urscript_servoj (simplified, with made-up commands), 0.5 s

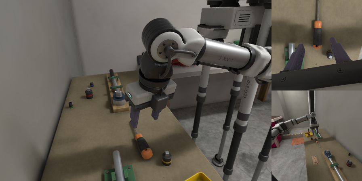R joints -84 94 75 84 71 101 71, 675 315 121, 6 -28 -96, -97 -24 1, 57. Torso joints 584. Camera 799 677 392, -24 -87 -44, -96 29 -4
servoj([-1.4586, 1.6361, 1.3046, 1.4717, 1.2406, 1.7610, 1.2356])
rq_move(123)
set_torso([0.584])

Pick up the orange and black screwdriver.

servoj([-1.4341, 1.5585, 1.3568, 1.3491, 1.2757, 1.7845, 1.5673])
